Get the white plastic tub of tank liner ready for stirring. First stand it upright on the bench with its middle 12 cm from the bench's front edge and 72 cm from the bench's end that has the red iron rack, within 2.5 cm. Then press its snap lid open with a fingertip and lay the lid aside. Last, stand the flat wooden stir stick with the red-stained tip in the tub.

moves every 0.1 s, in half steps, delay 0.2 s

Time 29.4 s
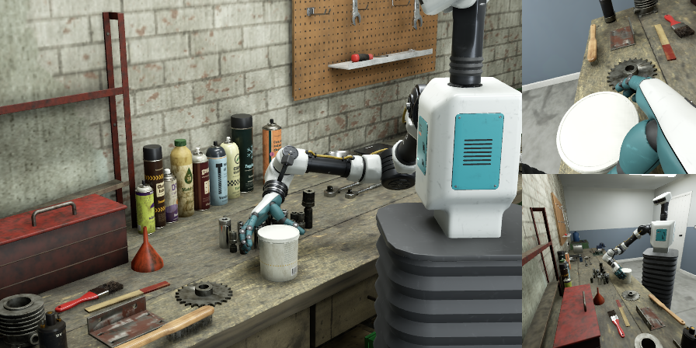C517 R506669686539566436413505451096t515473614i521621614m504622615r487622612l472618592e586639731

R501484492524472519500
R501484492522472520500
R501486492522472523500
R502488490521472522500
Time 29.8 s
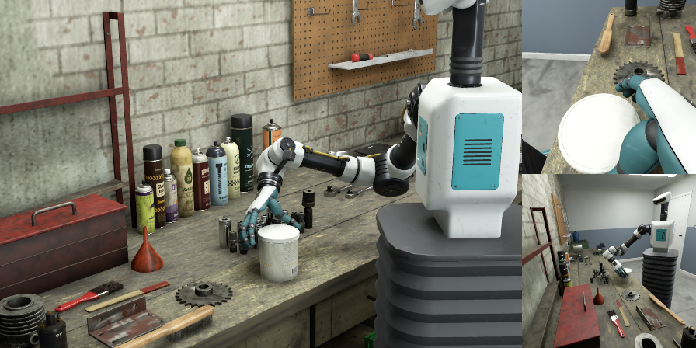C517 R505667686541580455423504437096t515473614i521621614m504622615r487622612l472618592e582642728

R505490490519472523500
R505490490519472523500
R506492492519472526500
R506492492518472527500
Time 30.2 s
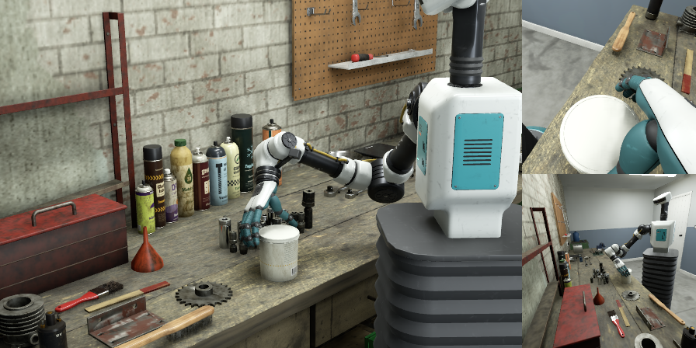C517 R506665685535590474435503424096t515473614i521621614m504622615r487622612l472618592e579645724

R509494495515472527500
R510494497515472527500
R510494497513472528500
R509494498513472528500
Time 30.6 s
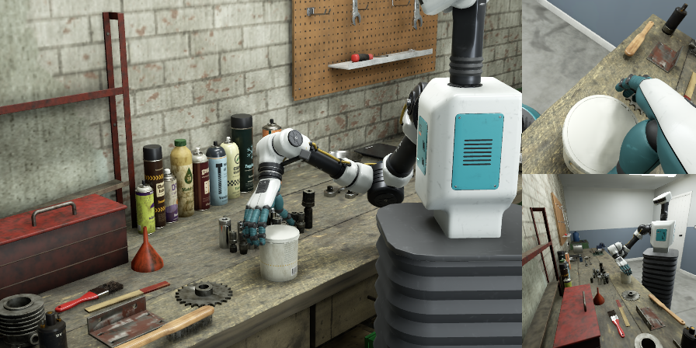C517 R506665685521597490450502414096t515473614i521621614m504622615r487622612l472618592e579646722

R507496499509478523500
hold
R502498499
hold
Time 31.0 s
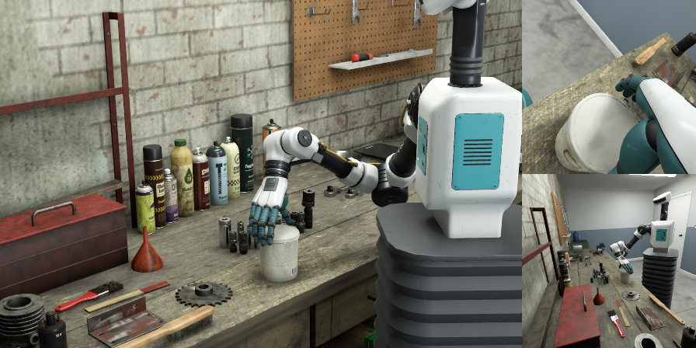C517 R507664685506600499464502407096t515473614i521621614m504622615r487622612l472618592e582646723

hold
Rt501504503i500495503m500496503r500496503l500495505
Rt501505504i500495504
Rt500504503m500496504r500496503l500495505
Rt500502501i500496503m500495503r500496503l500495504
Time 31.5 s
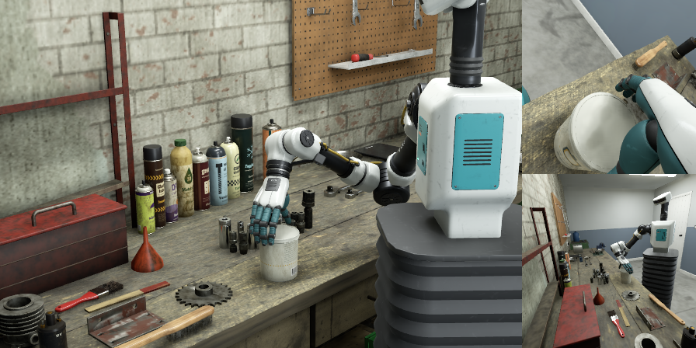C517 R507664685505600499464501407096t515475616i521619616m504620617r487620613l472615595e582646723

Rt500501500i500494503m500495503r500496503l500492506
Rt500502500i500494503m500494503r500495503l500496503
Rt500503502i500495503m500495503r500495503l500494504
Rt500503502i500497502m500496503r500495503
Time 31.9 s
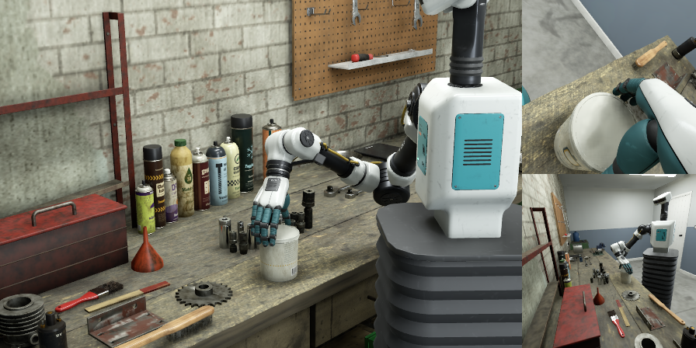C517 R507664685505600499464501407096t515479618i521613620m504614621r487615617l472606601e582646723

Rt500503502i500496503m500496503r500495503l500496502
Rt500505503i500499500m500495502r500495502l500497502
Rt500505503m500494501r500495501l500499500
Rt500505502m500494500r500495500l500501500
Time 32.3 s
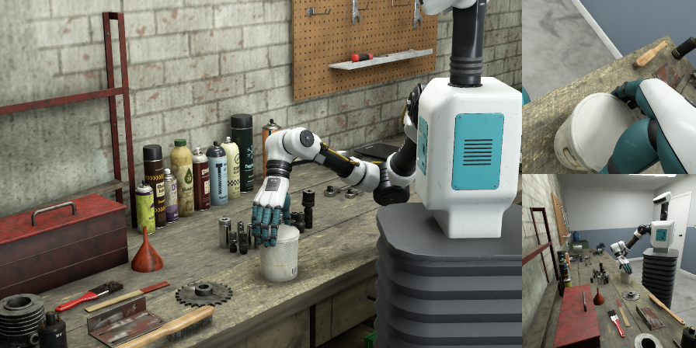C517 R507664685505600499464501407096t515483620i521610622m504608625r487608621l472601604e582646723

Rt500506502i500501500m499500500r500495500
Rt500505501i500502499m500501500r500495500l500502499
Rt500503501r500495500l500500501
Rt500504502i500494503m500493501r500498500l500496502
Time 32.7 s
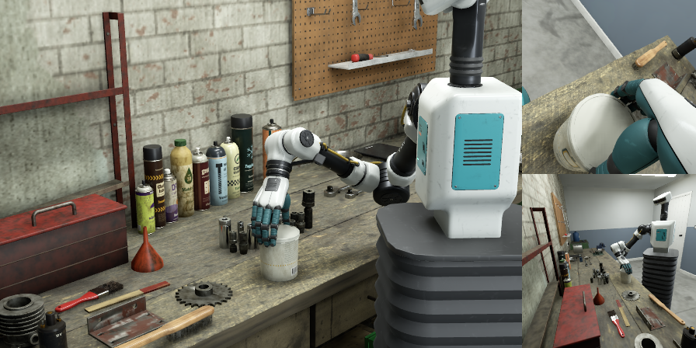C517 R507664685505600499464501407096t515489623i521610622m504606625r487602621l472602604e582646723

Rt500511503i500491505m500491501r500498500l500496502
Rt500518504i500488505m500491501r500497501
Rt500520504
Rr500497501
